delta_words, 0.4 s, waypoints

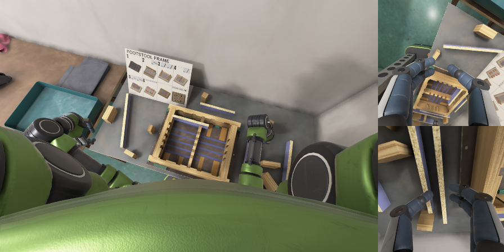R 370 880 249, 0 100 0, -96 0 29, 31, tips 0 -24 145, 12 23 146, -12 23 147. L -419 664 215, 0 100 0, -3 0 100, 24, tips 0 21 146, 12 -20 146, -12 -20 146. Base. Head 0 69. Camera 1778, 0 93 36, 100 0 0

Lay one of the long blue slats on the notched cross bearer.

R right 1 down 49 away 1 tipaway 0 close 1t500500500i500500500m500500500 L right 0 tipaway 0 close 1t500500500i500500500m500500500 B500500500
